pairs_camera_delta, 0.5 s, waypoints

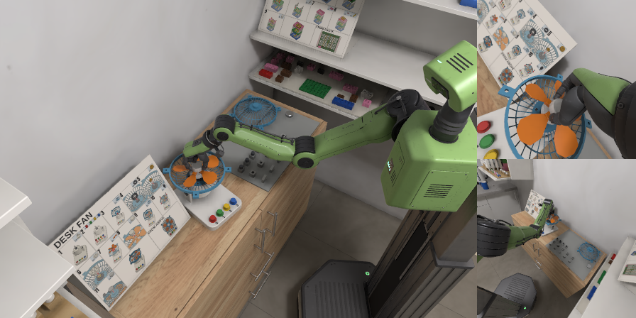R -152 32 1391, 0 67 74, -99 -10 8, 19, tips 10 20 124, 17 65 125, 7 44 73, -10 41 65. Base. Camera 2041, 1 -67 -74

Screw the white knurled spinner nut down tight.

position x=+1 y=-7 z=+4 rotation rx=+0.1 ry=+0.4 rz=+0.5 grip=+3 thumb thumb_x=-13 thumb_y=+1 thumb_z=+0 index index_x=+16 index_y=+2 index_z=+1 middle middle_x=+0 middle_y=+0 middle_z=+0 ring ring_x=+0 ring_y=+0 ring_z=-1 | base forward=+0 left=+0 turn_left=-0.1
